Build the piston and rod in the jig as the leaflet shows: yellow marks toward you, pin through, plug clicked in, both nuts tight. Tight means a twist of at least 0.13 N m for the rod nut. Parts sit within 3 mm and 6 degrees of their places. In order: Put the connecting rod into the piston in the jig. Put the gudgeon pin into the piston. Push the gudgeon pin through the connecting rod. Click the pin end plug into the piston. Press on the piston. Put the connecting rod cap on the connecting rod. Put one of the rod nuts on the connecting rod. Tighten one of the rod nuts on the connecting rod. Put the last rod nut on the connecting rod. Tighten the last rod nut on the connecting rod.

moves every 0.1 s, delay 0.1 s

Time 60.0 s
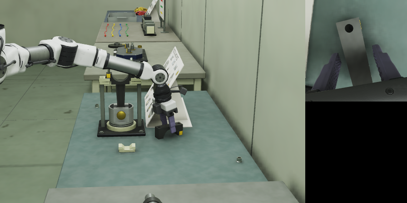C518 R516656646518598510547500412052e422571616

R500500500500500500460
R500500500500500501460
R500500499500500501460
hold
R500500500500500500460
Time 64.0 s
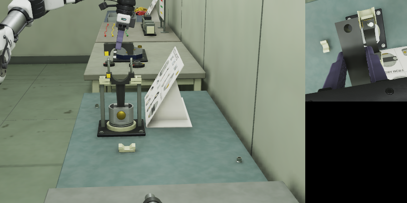C518 R466577655480598498493500600030e398531617

hold
hold
hold
R500497499
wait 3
R500499502
R500500505
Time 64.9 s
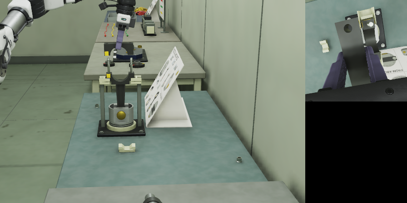C518 R466576655480598499493500600030e398531617

R500501510
R500502513500500501500
R500503515
R500504515500499501500
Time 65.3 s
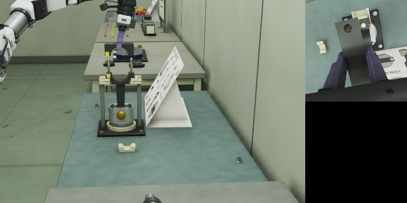C518 R466578660479598498493500600030e401533617

R500502511
R499500507
R499499503
R500498501
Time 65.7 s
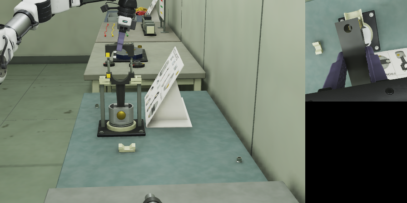C518 R466579663479598498492500600030e403534617

hold
hold
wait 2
R499499500
R499501500499501501500
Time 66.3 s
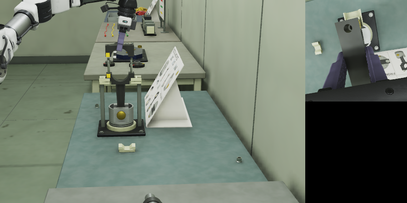C518 R466579664479598498492500600030e403534617

R500503500
R501504500500500500500
R500504500
R499503500
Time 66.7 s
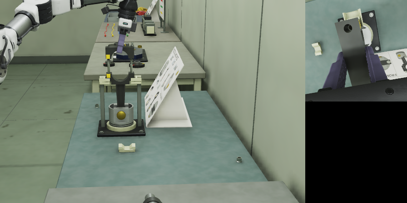C518 R466582664478598498492501600030e403535618

R500502499
R500501499
hold
hold
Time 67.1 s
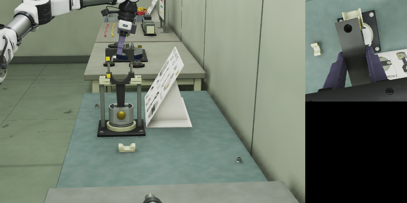C518 R466583664478598498492501600030e403536618

hold
R500500500
R500504500
R500509500
R500513500
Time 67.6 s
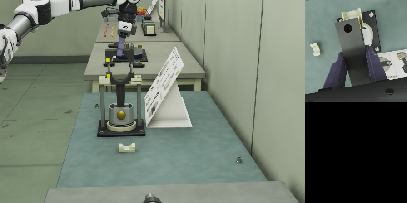C518 R466585664478598498492501600030e403536618

R499515500
R499515499
R499514499
R500513500
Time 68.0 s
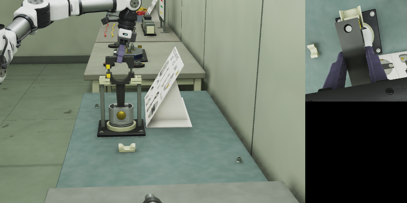C518 R466593663478598498492501600030e401540619

R500509500
R500505500
R500502500
R500501500
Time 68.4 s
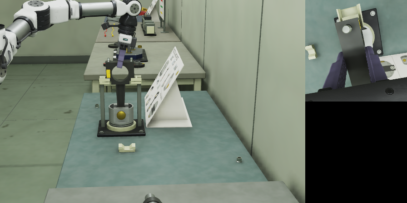C518 R466596664478598498492501600030e401541620

hold
hold
R500498500
hold
hold
hold
R500500500500500500512
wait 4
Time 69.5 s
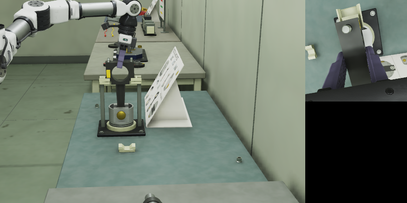C518 R466596664478598498492501600038e401541620

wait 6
R500501500
hold
hold
hold
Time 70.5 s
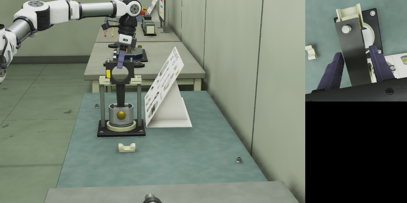C518 R466597664478598498492501600042e401542620

R503488500
R505475500
R509461499500502500500
R511455498500505499500
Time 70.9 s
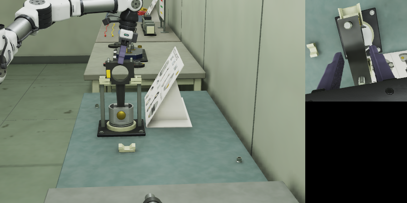C518 R468588664478598498493501600042e404538618

R518459487499507498500
R523471475499509498500
R525494464499510498500
R525515460499510498500
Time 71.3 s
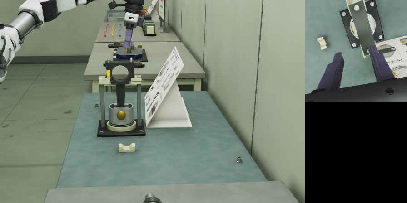C518 R477576655481598499505502600042e409532615

R521527463499508498500
R518529469499506498500
R515527475
R512523480
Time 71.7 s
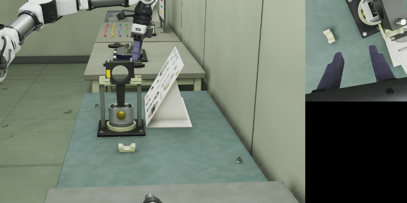C518 R485587642483599500514502599042e409536616

R507514488500500500500
hold
R500500500
hold
hold
